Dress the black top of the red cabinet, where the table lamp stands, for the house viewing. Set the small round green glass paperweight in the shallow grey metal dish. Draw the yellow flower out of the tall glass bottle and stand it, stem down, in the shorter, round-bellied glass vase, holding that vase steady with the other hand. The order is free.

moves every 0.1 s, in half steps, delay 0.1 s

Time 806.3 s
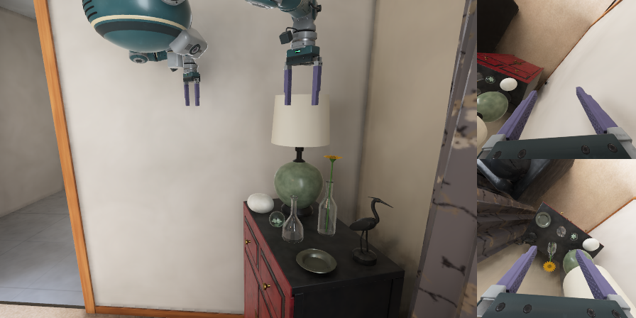C512 R543501432500600500436500576080e512443386 L445502556500600500436500577080e390443550

hold
R500502500 L500502500
R500508500e500508500 L500508500e500508500
R500518500e500520500 L500518500e500520500
R500528500e500530500 L500528500e500530500
R500536500e500536500 L500536500e500536500
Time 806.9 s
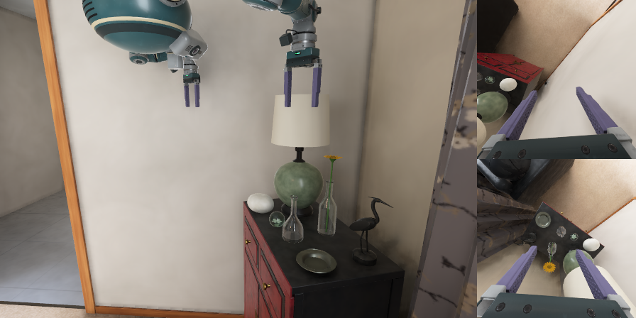C512 R543503432500600500436500576080e512444386 L445504556500600500436500577080e390444550

R500544500e500542500 L500544500e500542500
R500554500e500548500 L500554500e500548500
R500558500e499550502 L500558500e501550498
R500548500e500544500 L500548500e500544500
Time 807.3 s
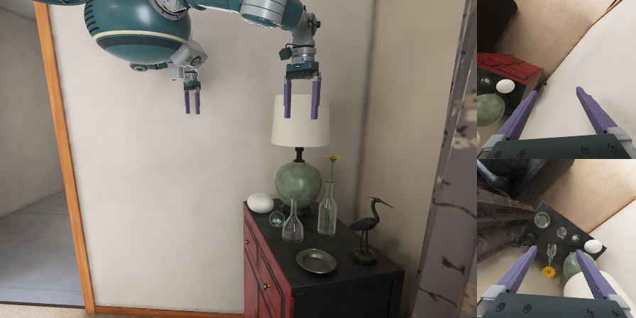C512 R543512432500600500436500576080e512453386 L445513556500600500436500577080e390453550

R500544500e500544500 L500544500e500544500
R500544500e500546500 L500544500e500546500
R500546500e500546500 L500546500e500546500
R500544500e500544500 L500544500e500544500
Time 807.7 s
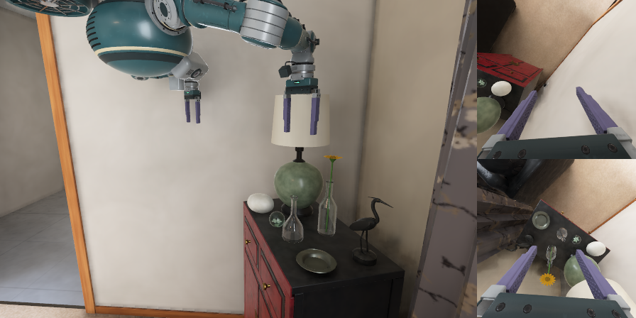C512 R543522432500600500436500576080e512462386 L445523556500600500436500577080e390462550

R500542500e500544500 L500542500e500544500
R500544500e500544500 L500544500e500544500
R500544500e500544500 L500542500e500544500
R500546500e500544500 L500546500e500544500
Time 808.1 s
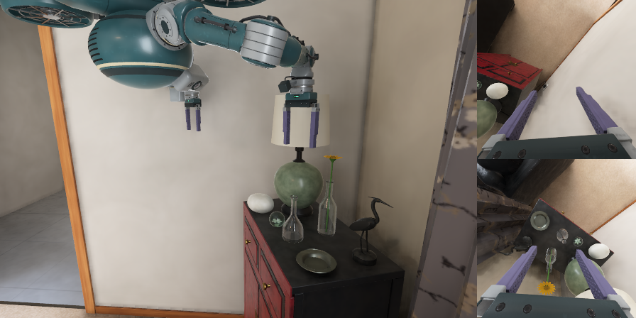C512 R543531432500600500436500576080e512472386 L445532556500600500436500577080e390471550

R500544500e500544500 L500544500e500544500
R500540500e500542500 L500542500e500542500
R500538500e500542500 L500538500e500542500
R500542500e500542500 L500542500e500542500
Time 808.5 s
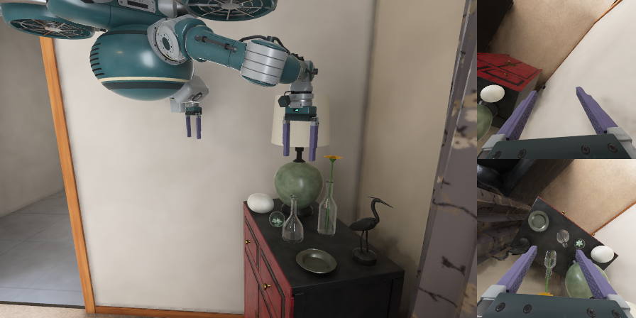C512 R543540432500600500436500577080e512480386 L445541556500600500436500577080e390480550

R500542500e500542500 L500542500e500542500
R500542500e500542500 L500542500e500542500
R500542500e500542500 L500542500e500542500
R500542500e500542500 L500542500e500542500
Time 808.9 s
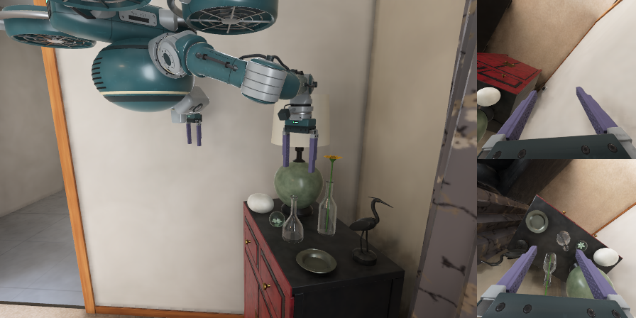C512 R543548432500600500436500576080e512489386 L445549556500600500436500577080e390489550

R500544500e500542500 L500544500e500542500
R500542500e500542500 L500540500e500542500
R500540500e500542500 L500540500e500542500
R500540500e500542500 L500542500e500542500
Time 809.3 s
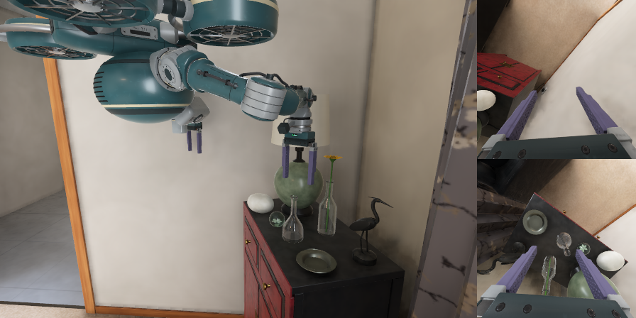C512 R543557432500600500436500576080e512498386 L445558556500600500436500577080e390498550

R500542500e500542500 L500542500e500542500
R500538500e501540498 L500538500e500540500
R500532500e501538498 L500530500e501538503
R500522500e501528498 L500522500e499530502
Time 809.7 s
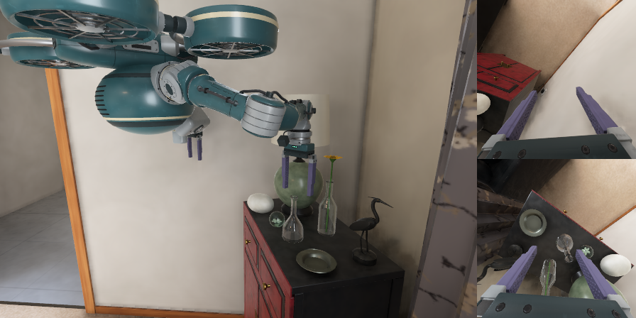C512 R543565432500600500436500576080e512506386 L445566556500600500436500577080e390506550

R500512500e500516500 L500512500
hold
hold
hold
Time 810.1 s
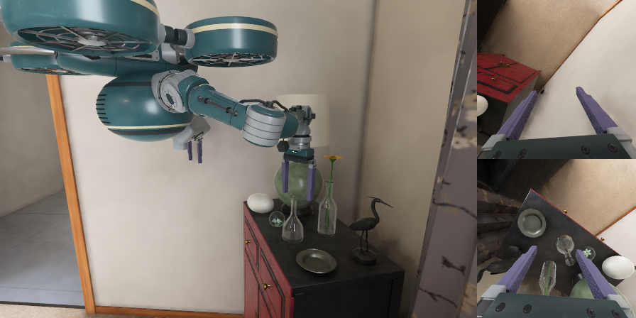C512 R543568432500600500436500576080e512510386 L445569556500600500436500577080e390510550

hold
R482510513502508494500
R465522530504516486500
R450532541507524481500
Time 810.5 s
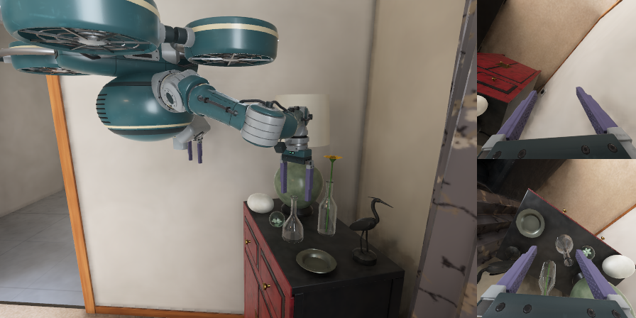C512 R541569434503600500438502579080e512510386 L445569556500600500436500577080e390510550

R447538549508530479500
R448540555510532478500
R456540557510532478500
R465538558511532476500
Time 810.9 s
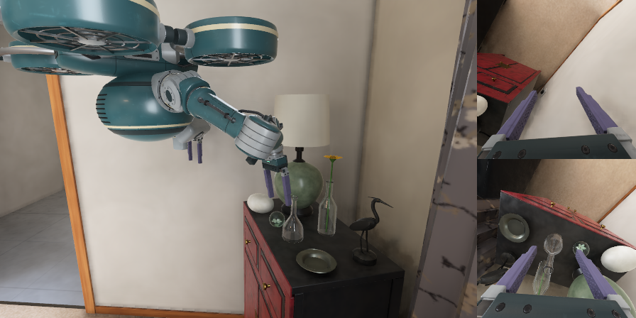C512 R531577444519598504456505590080e509517386 L445569556500600500436500577080e390510550

R472538558511532476500
R480538561511532476500
R489536562508532477500
R498534563508530477500
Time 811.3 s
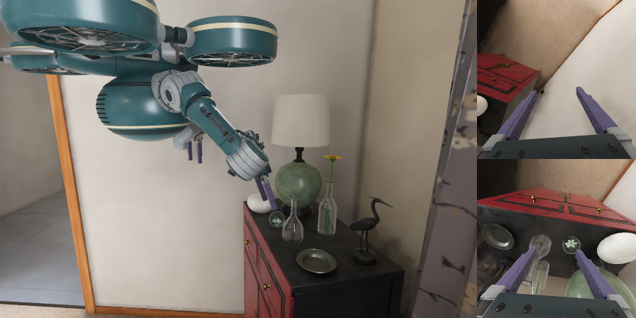C512 R525585456536593504478504598080e504531397 L445569556500600500436500577080e390510550

R503534559508528477500
R505528548507524481500
R505520537507516485500
R506510520504508490500
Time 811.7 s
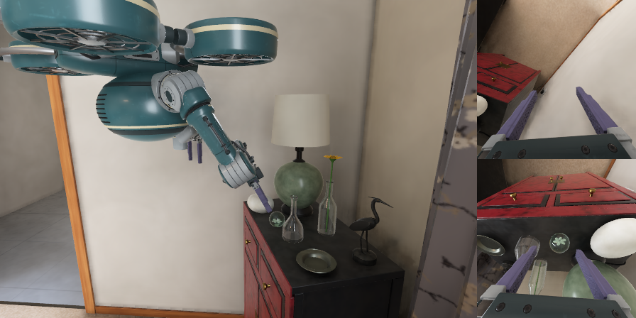C512 R526591467549587500498501600080e498541411 L445569556500600500436500577080e390510550

hold
hold
hold
hold
R515526498
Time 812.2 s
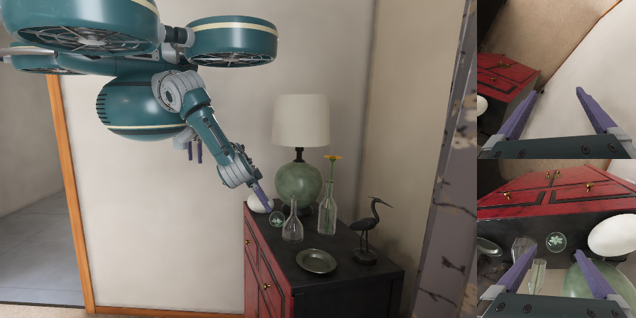C512 R526592469552586500500500600080e497542414 L445569556500600500436500577080e390510550

R532550499
R536556499
R531548501
R526540500
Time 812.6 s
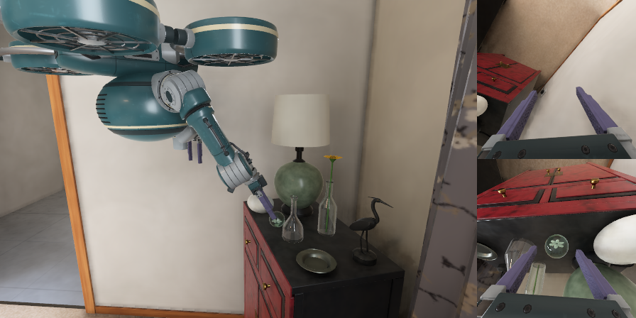C512 R531600469552586500500501600080e496542414 L445569556500600500436500577080e390510550

R519534500
R512520500
R504508500
hold
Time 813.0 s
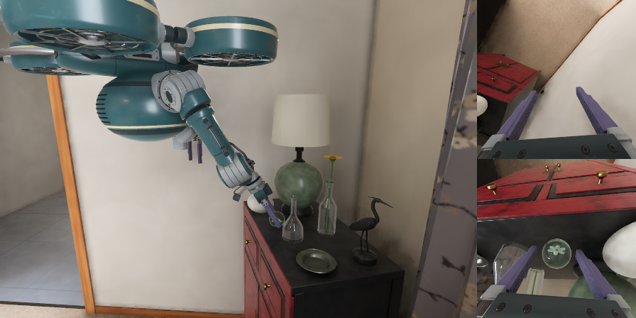C512 R535607469552586500500500600080e496542415 L445569556500600500436500577080e390510550

R500500500
hold
R498500499500500500460
R500500500500500500460
R500500500500500500460
hold
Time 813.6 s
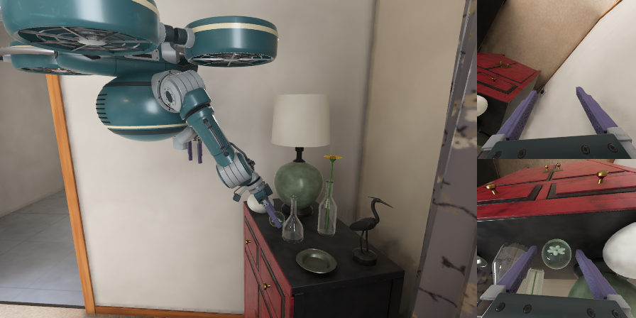C512 R535607469552586500500500600080e496542415 L445569556500600500436500577080e390510550

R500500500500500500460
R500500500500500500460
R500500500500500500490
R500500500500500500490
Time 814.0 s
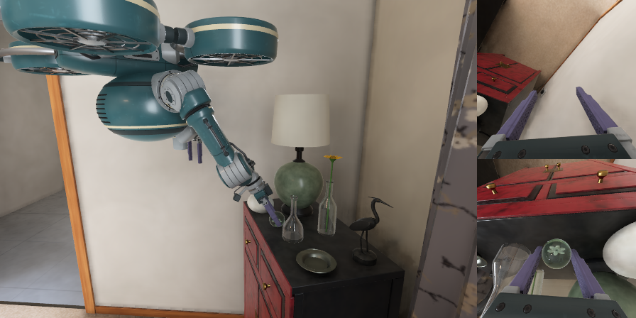C512 R535607469552586500500500600057e496542415 L445569556500600500436500577080e390510550

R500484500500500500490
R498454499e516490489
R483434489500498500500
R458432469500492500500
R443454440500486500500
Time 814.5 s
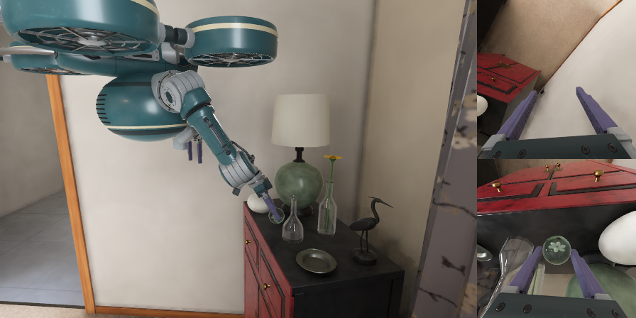C512 R534599468552586501499500600058e498541413 L445569556500600500436500577080e390510550

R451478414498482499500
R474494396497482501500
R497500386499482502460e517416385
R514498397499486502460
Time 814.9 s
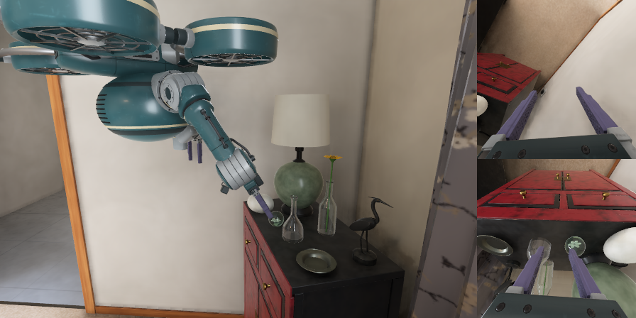C512 R525593453551586507487500599047e498535393 L445569556500600500436500577080e390510550

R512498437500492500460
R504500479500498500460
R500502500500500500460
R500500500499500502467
